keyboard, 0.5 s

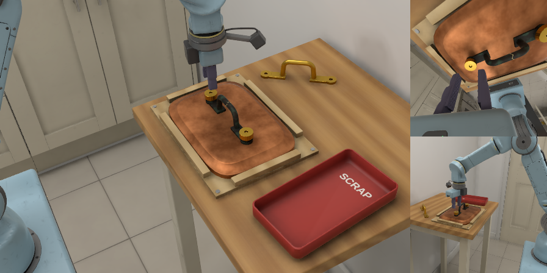R -40 622 849, 0 100 -1, 24 -1 -97, 33. Camera 709, -6 67 74, 100 8 0

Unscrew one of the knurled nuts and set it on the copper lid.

> a2 f31 e3
